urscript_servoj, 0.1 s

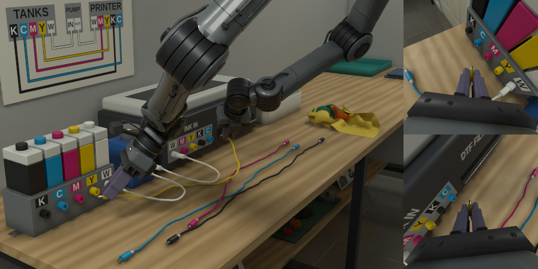R joints 25 18 -73 73 38 -79 -103, 499 -184 80, 44 -47 -76, -72 -69 0, 12. L joints 29 41 -71 83 -12 -71 -57, 493 340 79, 43 48 -76, 74 -67 0, 12. Torso joints 708. Base. Camera -313 1140 570, 54 -79 -30, -82 -57 0
servoj([0.4435, 0.3205, -1.2823, 1.2780, 0.6623, -1.3795, -1.7983]) # right
rq_move(222) # right
servoj([0.5097, 0.7203, -1.2479, 1.4530, -0.2095, -1.2382, -0.9864]) # left
rq_move(222) # left
set_torso([0.708])
set_base([0.000, 0.000, 0.0000])

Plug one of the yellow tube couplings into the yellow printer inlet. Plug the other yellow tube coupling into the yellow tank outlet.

servoj([0.4320, 0.3532, -1.3080, 1.3369, 0.6246, -1.2977, -1.8502]) # right
rq_move(254) # right
servoj([0.5788, 0.7794, -1.3908, 1.4983, -0.1529, -1.1399, -1.0494]) # left
rq_move(254) # left
